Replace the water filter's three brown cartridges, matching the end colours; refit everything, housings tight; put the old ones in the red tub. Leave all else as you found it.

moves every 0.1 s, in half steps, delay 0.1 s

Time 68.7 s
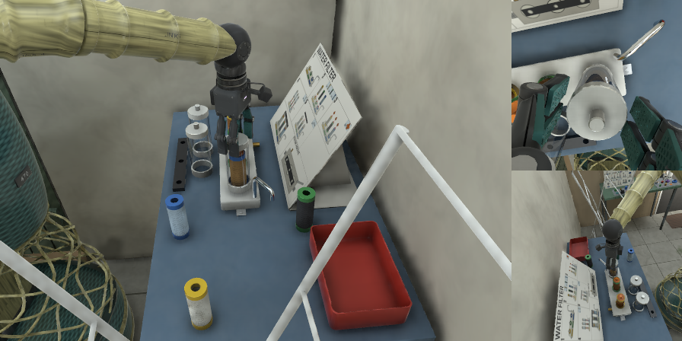C540 R487638446500600500451500413070e404541367

R501500502500614500500e469458565
R500498500500614500500
R499500498499614503500e468466574
R498500501499614503500
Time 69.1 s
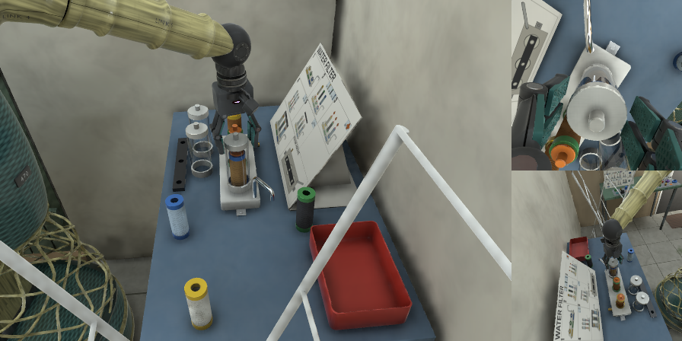C540 R487638446500600500402500481070e397532381

R501500502500614500500e468474580
R500498500498614501500
R500500500498614501500e467482585
R500500500498608501500
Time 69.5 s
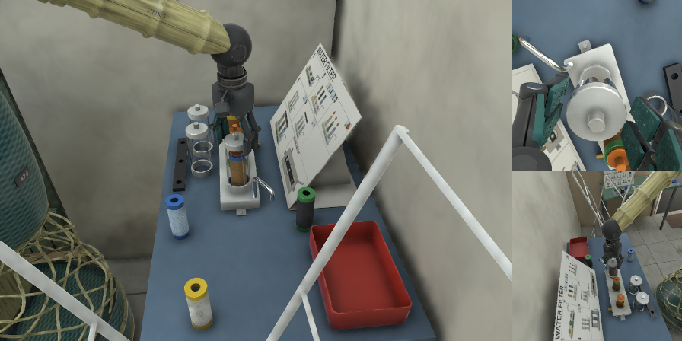C540 R487638446499600500422499562070e390526399

R500500500500570500500
R500500500499526498500
hold
hold
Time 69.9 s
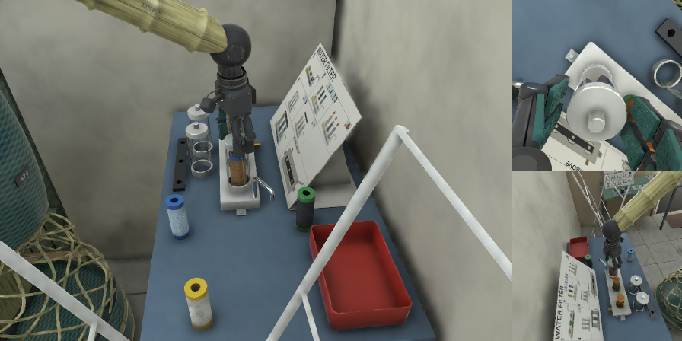C540 R487638446500600500455500589070e386525411

R498498501500498500473
R498498501500490500500
R500500500500448500500e517504453
R500500500500404500500
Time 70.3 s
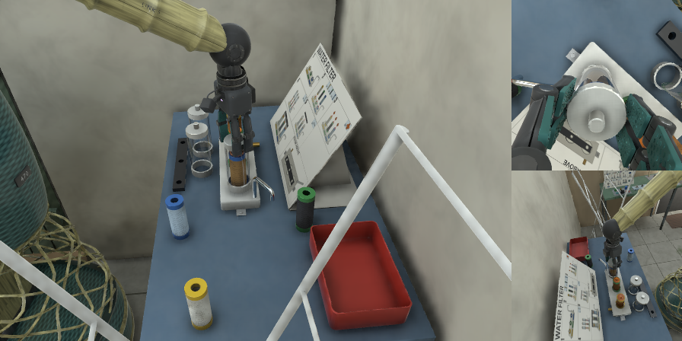C540 R487638446500600500448500585056e386525411

R500500500502384499500e534516408
R501500502502380499500e537524403
R499500503502380499500
R499500503502380499500e538534411
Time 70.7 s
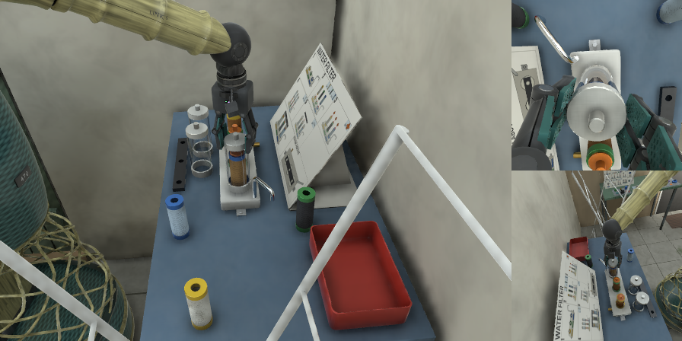C540 R487638446500600499401500516057e392528393

R499500503503382501500
R499500503503382501500e538544418
R499500503503380501500
R499500503503380501500e537548429
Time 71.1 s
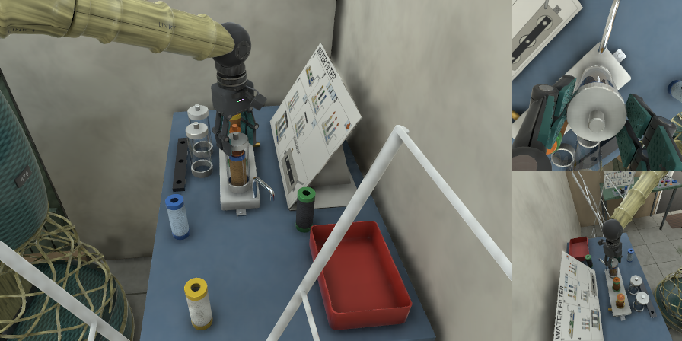C540 R487638446500600499426500433057e400535376

R499500503503382501500
R499500503503382501500e533554441
R498500501502384499500
R498498501503386501500e531554450
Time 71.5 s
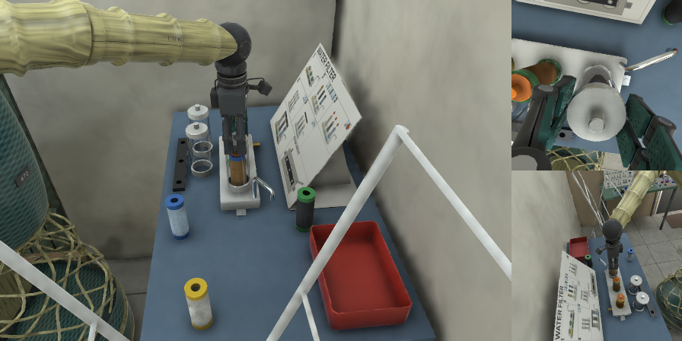C540 R487638446500600499506499400057e407545363

R498498501503386501500
R498498501503386501500e528552460
R498498501503388501500
R498498501503392501500e522550468
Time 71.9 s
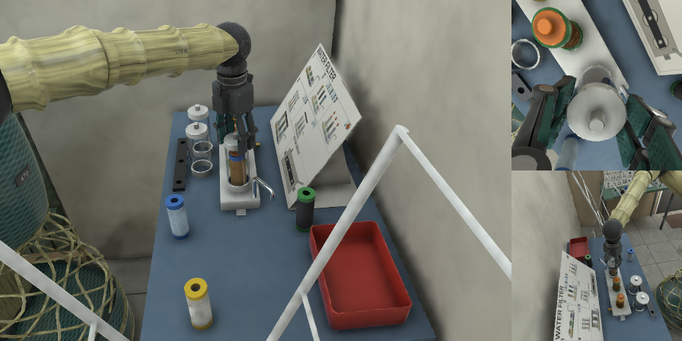C540 R487638446500600499579499439057e413556354

R498498501503392501500
R498498501503392501500e521546475
R500498500500392500500
R500498500500392500500e519544482
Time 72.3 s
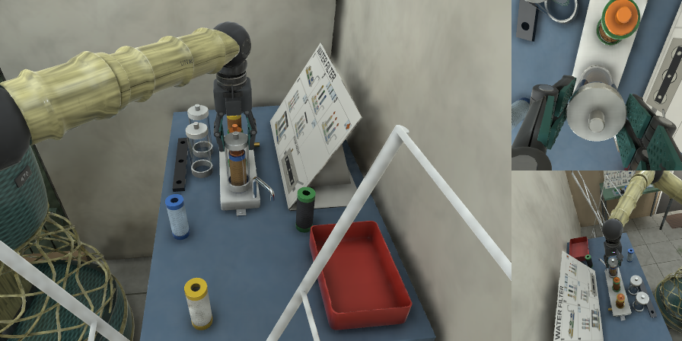C540 R487638446500600500599500516057e417565349

R500498500500392500500
R500498500500392500500e516540486
R500498500500392500500
R500498500502394499500e515538488
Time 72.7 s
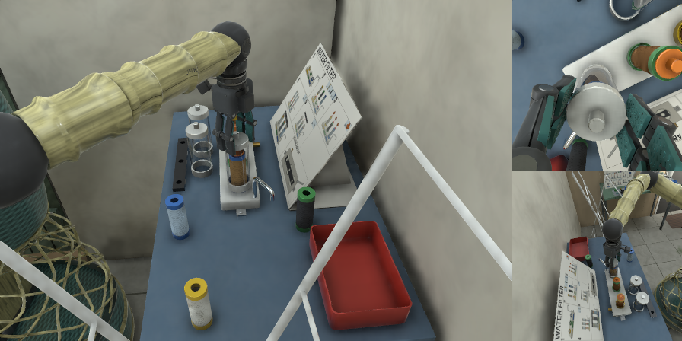C540 R487638446500600500556500583057e421574345

R500500500502396499500
R500500500502396499500e512534491
R500500500502396499500
R501500502502416499500e511528494
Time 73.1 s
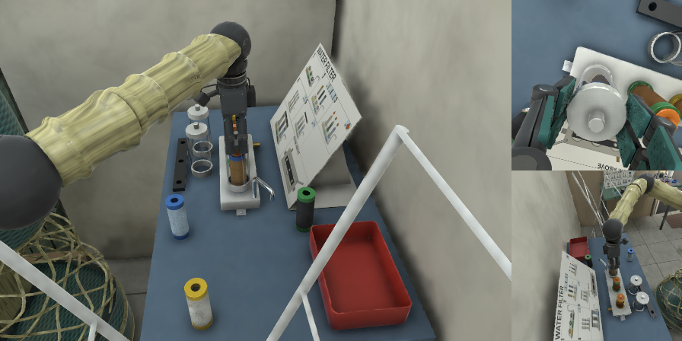C540 R487638446500600500481500598057e424581343

R501500502502456499500
R501500502502506499513
R501500502500558500500e492482503
R500500500500592500500e491476503
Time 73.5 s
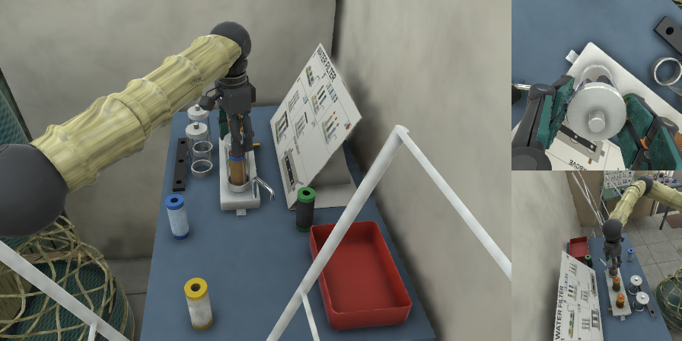C540 R487638446500600500463500593068e425584343

R498500501500602500500
R500500500502604499500e487468505
R499498503503606501500
R500498500501606502500e486468509
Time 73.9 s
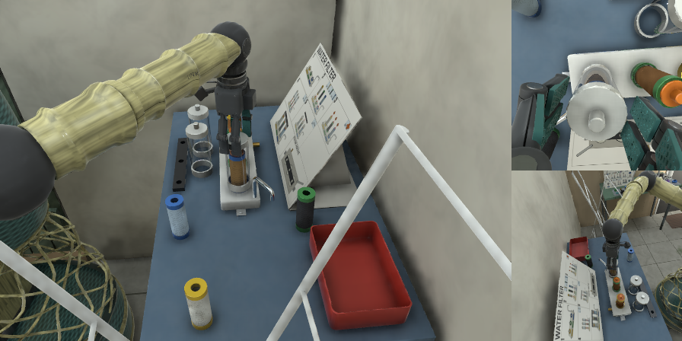C540 R487638446500600500538500592070e422578344

R500498500498608501500
R499500503500608500500e486464514
R499498503500608500500
R500498500501608502500e484462514
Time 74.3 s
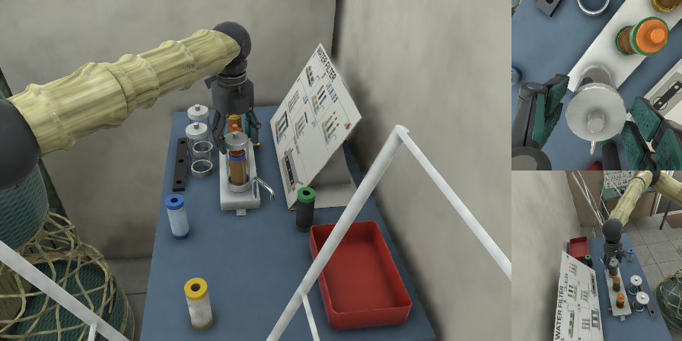C540 R487638446500600500593500536070e419570347

R500498500500608500500
R500500500500608500500e482460520
R498498501500608500500
R500498500501610502500e479460525
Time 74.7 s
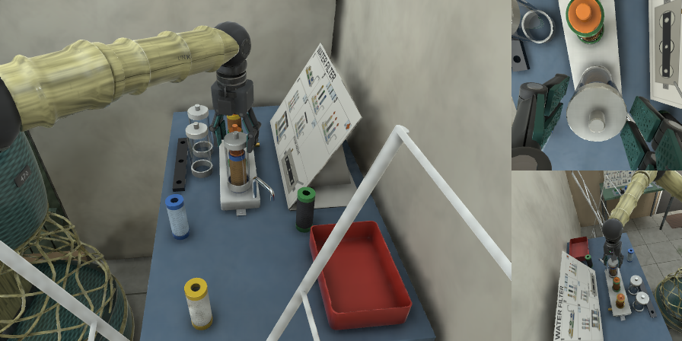C540 R487638446500600500590500456070e415561351

R498498501499612503500
R498500501498612501500e476456534
R501498502500612500500
R500498500500612500500e474454539
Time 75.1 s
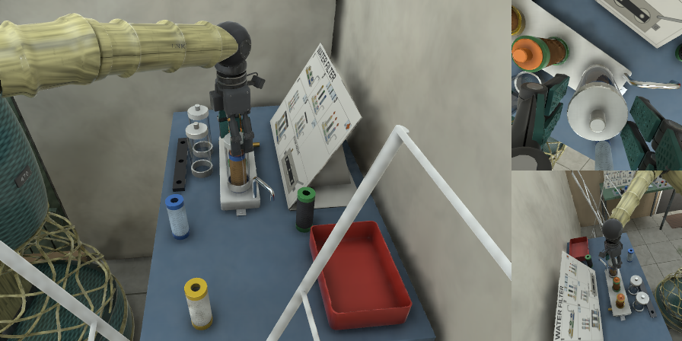C540 R487638446500600500527500404070e410551358

R500498500500614500500
R498500501500614500500e470452552
R498500501500616500500
R500500500501618502500e467456561
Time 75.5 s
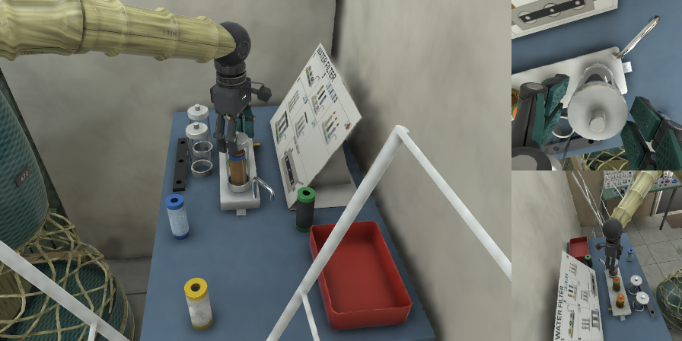C540 R487638446500600500445500417070e404541367

R500498500499618503500e469460565
R500498500498618501500
R500500500498620501500e465464577
R498498501500618500500
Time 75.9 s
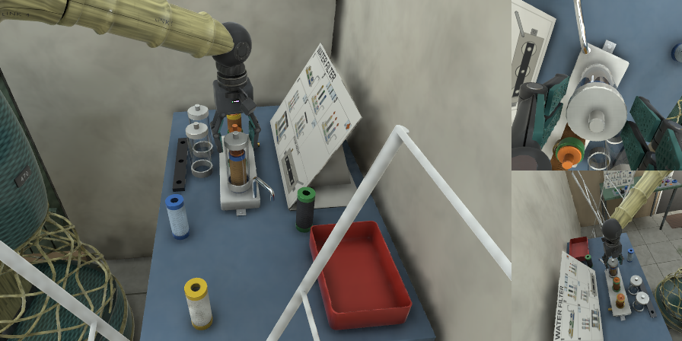C540 R487638446500600500400500491070e397532383

R500500500500618500500e464474582
R500498500498618501500
R500500500498618501500e468484591
R500500500500584500500
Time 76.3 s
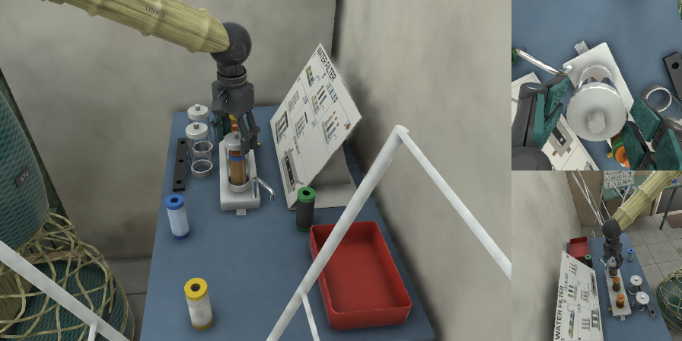C540 R487637446500600500431500572070e389526401

R500500500500534500500
hold
R500500500
hold
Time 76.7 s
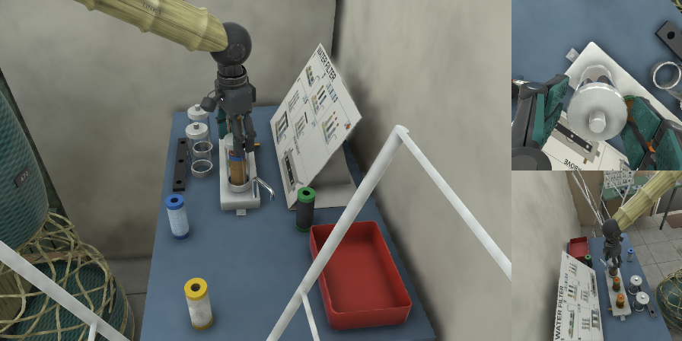C540 R487638446500600500452500588070e387525409

hold
R500500500500500500473
R500500500500490500500
R500498500500450500500e514504458
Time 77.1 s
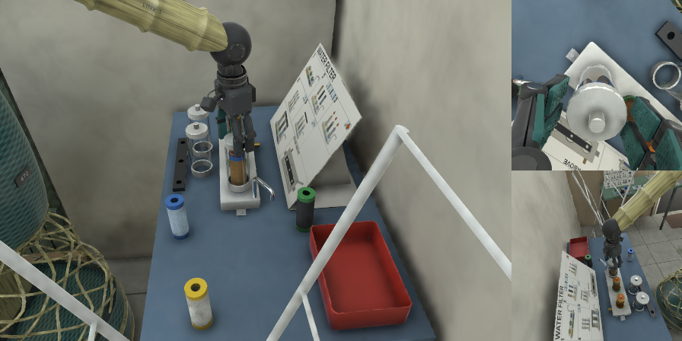C540 R487638446500600500451500587065e386525409

R498498501500406500500
R498498501502386499500e531516412
R498498501502384499500e535524406
R498498501502382499500
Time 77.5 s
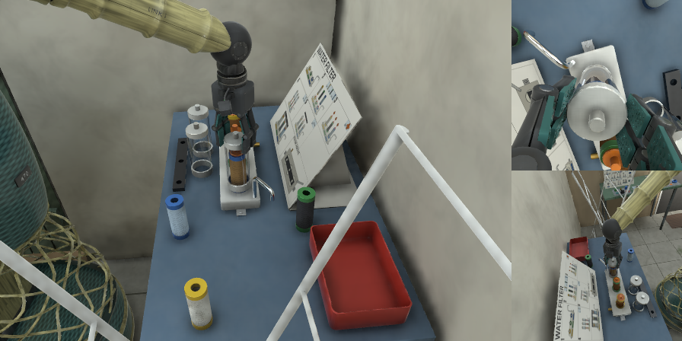C540 R487637446500600499407500537056e391527397

R498498501502382499500e536534414
R499498503502384499500
R498498501503384501500e537542422
R498498501503384501500
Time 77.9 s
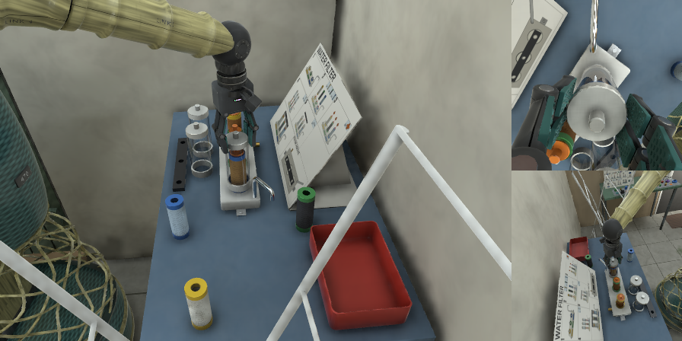C540 R487637446500600499412500452056e398533379

R498498501503384501500e534550430
R498498501503384501500
R498498501503384501500e532552443
R499498503503386501500
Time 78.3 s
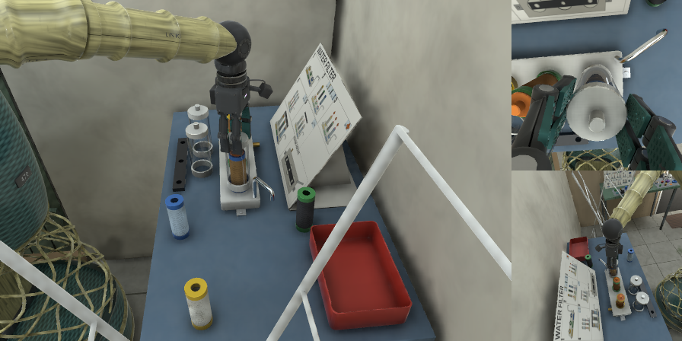C540 R487637446500600499481499402056e405543366

R498498501503388501500e529550451
R498498501503390501500
R498498501503390501500e525552459
R498498501503390501500
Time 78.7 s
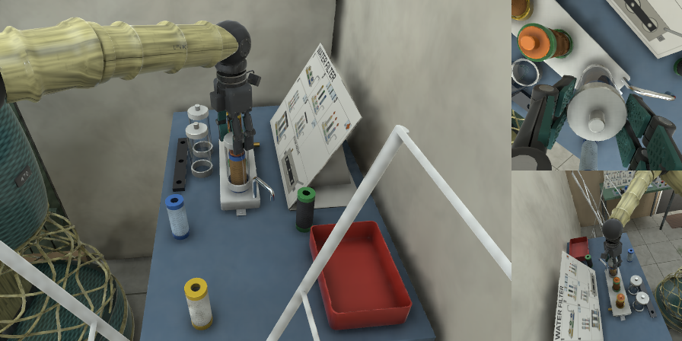C540 R487637446500600499561499421056e411553356

R498498501503388501500e524550466
R498498501503390501500
R500498500503394501500e521546475
R500498500501394502500
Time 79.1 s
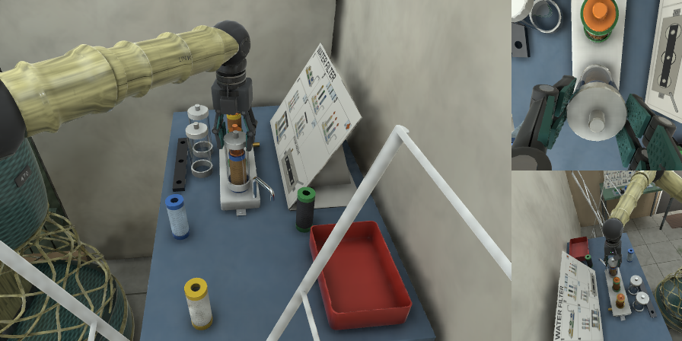C540 R487637446501600500600499491056e416563350

R500498500501394502500e519544482
R500498500500394500500
R500496500500394500500e517540487
R500496500500394500500
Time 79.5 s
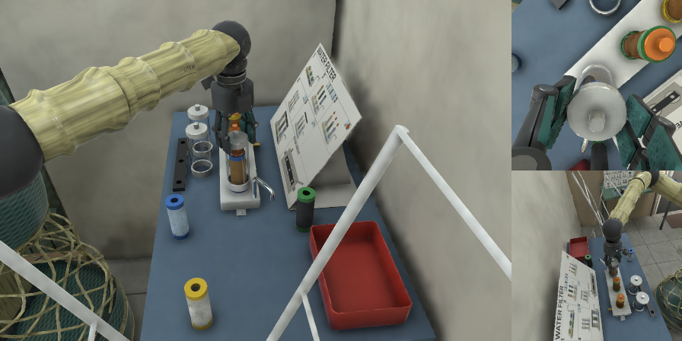C540 R487637446500600500576500565056e420572346

R500494500500394500500e514534491
R500492500500394500500
R500490500500396500500e513532495
R500488500500394500500e511530494
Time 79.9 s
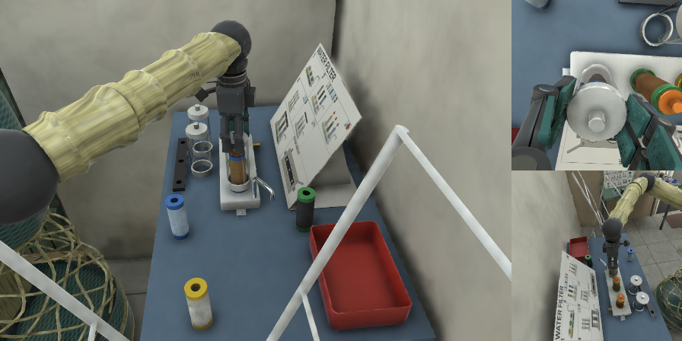C540 R487637446500600500506500600056e423579344

R500486500502394499500e509526497
R500484500502394499500e509526497
R498488501500418500500e508520497
R499502503500460500500
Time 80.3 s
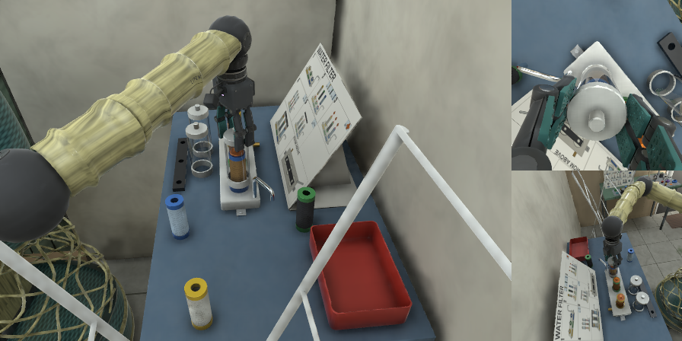C540 R487635446500600500434500575056e425586343

R499502503
hold
hold
hold
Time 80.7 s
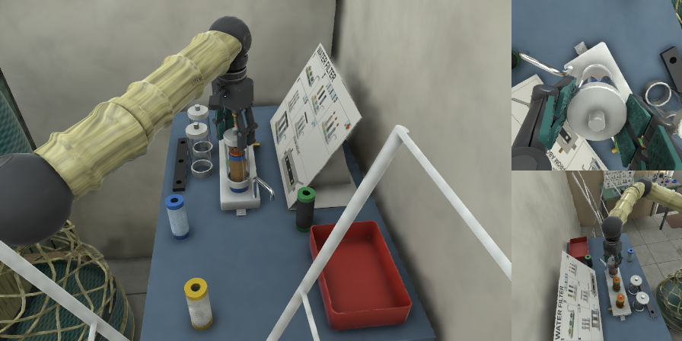C540 R487635446500600500427500569056e426587342

R501488502500530500500
R500474500500560500500e489470506
R498456501500584500500e486458509
R498444501498600501500e481448513
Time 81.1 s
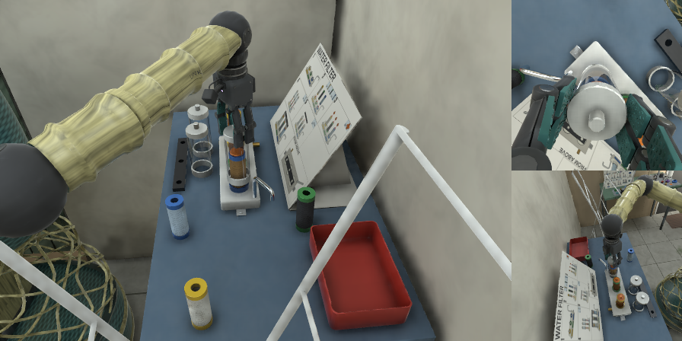C540 R487632446500600500451500587056e425584343

R500432500498608501500e477438517
R501424502500610500500e473434519
R499420503500608500500e472432521
R498420501500608500500e470434524
